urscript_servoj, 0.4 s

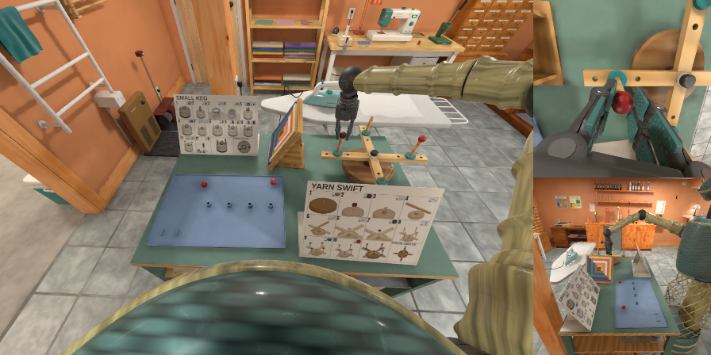R joints 110 37 55 83 103 77 -122, 858 -291 1011, -3 -15 -99, -30 -94 16, 26. Torso joints 720. Base. Head 3 50. Camera 127 3 1564, 64 4 -77, 6 -100 0
servoj([1.9155, 0.6409, 0.9544, 1.4544, 1.8043, 1.3387, -2.1344])
rq_move(196)
set_torso([0.720])
set_base([0.000, 0.000, 0.0000])
set_head([0.0573, 0.8749])

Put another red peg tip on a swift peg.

servoj([1.9068, 0.6343, 0.9497, 1.4526, 1.7961, 1.3322, -2.1274])
rq_move(253)
set_base([0.000, 0.000, -0.0003])
